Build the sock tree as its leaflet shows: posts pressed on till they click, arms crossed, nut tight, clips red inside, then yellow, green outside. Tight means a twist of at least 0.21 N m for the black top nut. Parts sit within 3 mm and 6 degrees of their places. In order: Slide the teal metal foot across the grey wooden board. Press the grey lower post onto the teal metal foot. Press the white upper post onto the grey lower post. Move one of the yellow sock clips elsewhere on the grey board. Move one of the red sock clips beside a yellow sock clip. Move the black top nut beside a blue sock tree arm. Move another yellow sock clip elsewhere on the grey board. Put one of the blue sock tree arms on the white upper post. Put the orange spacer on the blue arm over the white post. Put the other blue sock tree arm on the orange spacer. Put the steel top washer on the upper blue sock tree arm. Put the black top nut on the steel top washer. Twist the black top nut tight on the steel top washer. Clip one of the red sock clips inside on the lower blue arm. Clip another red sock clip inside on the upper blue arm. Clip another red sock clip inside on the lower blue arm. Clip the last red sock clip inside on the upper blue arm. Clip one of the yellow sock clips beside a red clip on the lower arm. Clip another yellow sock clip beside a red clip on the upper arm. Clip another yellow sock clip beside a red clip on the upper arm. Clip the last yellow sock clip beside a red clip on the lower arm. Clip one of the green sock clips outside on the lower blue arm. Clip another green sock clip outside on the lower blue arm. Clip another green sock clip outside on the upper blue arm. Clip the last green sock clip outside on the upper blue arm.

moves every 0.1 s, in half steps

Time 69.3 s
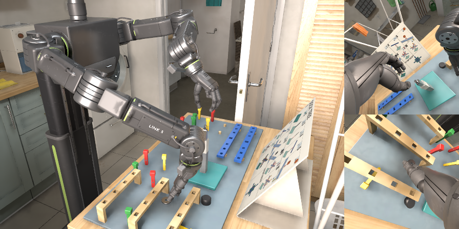C525 R513644409543583465434555552025t546587562i522620582m504630584r485620585l466603572e447561425 L526588456499600499413500550031t513483604i520439605m505439605r492466555l482468550e512533544

R506488506490504485500m498496505
R502492505494502490500m500501499
hold
Rm501502497
hold
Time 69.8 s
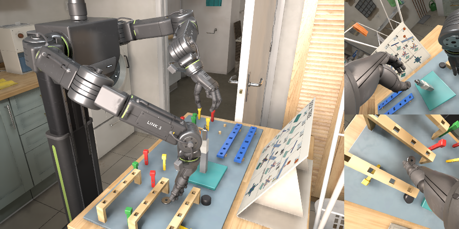C525 R514643410548579461439562550024t546587562i522620582m503628587r485620585l466603572e445558423 L527588456499600499413500550031t513483604i520439605m505439605r492466555l482468550e512533544

Rr500502497
hold
hold
R497498501
R498498499
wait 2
